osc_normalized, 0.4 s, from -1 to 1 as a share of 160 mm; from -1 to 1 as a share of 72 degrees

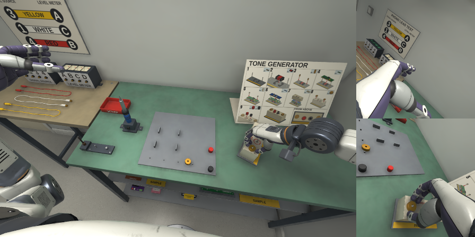R 460 -234 931, 0 0 -100, 72 70 0, 26, tips 16 27 124, 24 67 125, 6 67 125, -10 42 56, -22 42 51. L 442 400 1247, 76 -56 -33, -61 -79 -6, 96, tips 15 12 123, 21 -106 124, 4 -106 125, -13 -107 122, -28 -104 102. Base. Camera 126 12 1446, 64 10 -76, 15 -99 0

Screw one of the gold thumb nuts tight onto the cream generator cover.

[-0.002, 0.002, -0.005, 0.002, 0.001, 0.358, 0.31, -0.003, -0.010, 0.000, 0.000, 0.008, 0.000, 0.000, 0.000, 0.000, 0.001, -0.006, 0.038, 0.004, -0.007, 0.028, 0.000, 0.000, 0.000, 0.000, 0.000, 0.000, -1.00, 0.000, 0.000, 0.000, 0.000, 0.000, 0.000, 0.000, 0.000, 0.000, 0.000, 0.000, 0.000, 0.000, 0.000, 0.000, 0.000, 0.000, 0.000]
